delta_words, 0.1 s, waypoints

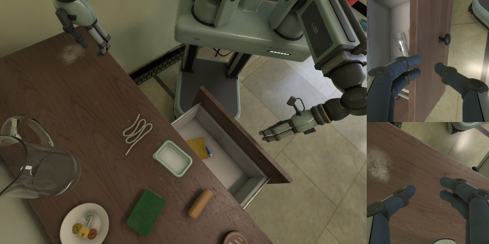R -207 424 385, 2 100 0, 94 -2 -33, 36, tips 0 -27 146, 12 26 146, -12 26 146. L 369 537 182, -54 83 -11, 66 50 57, 20, tips 0 19 145, 12 -18 147, -12 -18 147. Camera 759, 13 92 36, 99 -14 0

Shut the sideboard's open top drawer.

R left 1 tipaway 0 close 1t500500499i500500500m500500500 L right 15 down 53 away 13 cw 1 close 1t500500500i500500500m500500500
